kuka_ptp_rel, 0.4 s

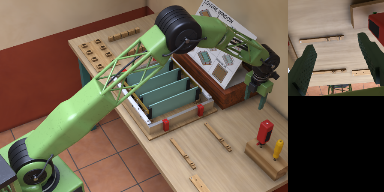R joints 19 50 77 0 53 -14, 962 -306 240, 0 0 -100, -8 -100 0, 68. Torso joints 749. Base. Camera -235 -948 1493, 48 54 -69, 75 -67 -1

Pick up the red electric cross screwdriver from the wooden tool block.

PTP_REL {A1 0.01, A2 0.10, A3 -0.14, A4 0.02, A5 0.08, A6 -0.02}
SET_base({forward -6.4, left -29.2, turn_left -4.42})
